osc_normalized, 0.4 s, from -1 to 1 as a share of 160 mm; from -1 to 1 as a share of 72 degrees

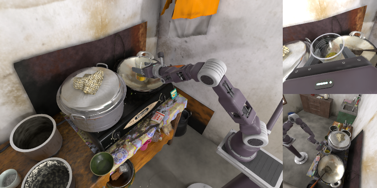R 740 15 372, 90 -8 -42, -12 -99 -7, 78. Camera 186 570 1021, 46 -48 -75, -71 -71 1

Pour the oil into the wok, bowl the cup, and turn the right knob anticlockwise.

[0.349, -0.072, -0.074, 0.197, -0.017, -0.068, -0.39]
